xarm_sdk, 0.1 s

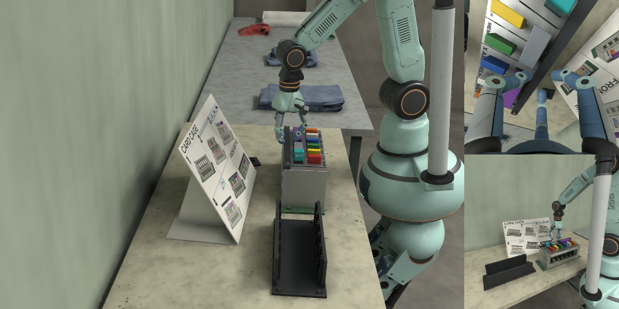R 331 94 1023, 0 0 -100, 100 0 0, 36, tips 0 -26 146, 23 13 147, -22 13 147. Base. Camera 378 1618 1668, 7 -90 -42, -100 -8 1
arm.set_servo_cartesian([330.7, 94.1, 1022.9, 179.8, 0.1, 90.0])
arm.set_gripper_position(214)
arm.move_thumb(0.0, -26.0, 146.5)
arm.move_index(22.5, 12.9, 146.6)
arm.move_middle(-22.2, 13.1, 146.6)
base.move(0.0, 0.0, 0.0)

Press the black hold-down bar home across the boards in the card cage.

arm.set_servo_cartesian([330.9, 94.1, 1041.9, 179.1, 0.1, 90.0])
arm.set_gripper_position(492)
arm.move_thumb(0.0, -53.0, 146.5)
arm.move_index(45.5, 26.9, 146.6)
arm.move_middle(-46.2, 26.1, 146.6)
